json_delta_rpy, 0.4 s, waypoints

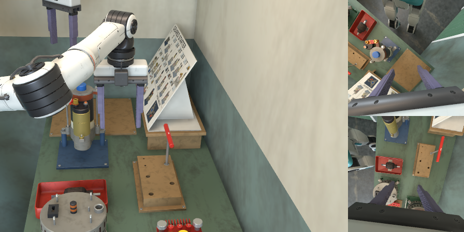R 408 -346 289, 0 -1 -100, 90 -43 1, 80. L 456 152 339, 0 0 -100, -40 92 0, 80. Base. Camera -68 -1226 846, 52 71 -47, 82 -56 7

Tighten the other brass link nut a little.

{"done": true}
